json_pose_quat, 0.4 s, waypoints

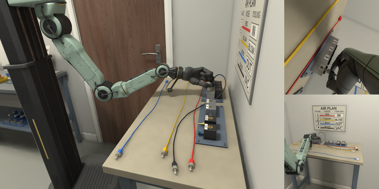R 838 -83 75, 70 -68 -24, 70 72 0, 0, tips 21 42 129, 24 68 131, 8 54 76, -13 52 68. Camera 574 -934 411, -10 91 -39, 99 7 -9
{"arm": {"position": [0.838, -0.083, 0.075], "rotation": [0.571, 0.296, 0.730, -0.231], "gripper": 0.000, "thumb": [0.021, 0.042, 0.129], "index": [0.024, 0.068, 0.131], "middle": [0.008, 0.054, 0.076], "ring": [-0.013, 0.052, 0.068]}}

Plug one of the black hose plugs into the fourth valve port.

{"arm": {"position": [0.837, -0.082, 0.070], "thumb": [0.025, 0.062, 0.118], "index": [0.029, 0.048, 0.118], "ring": [-0.013, 0.051, 0.068]}}
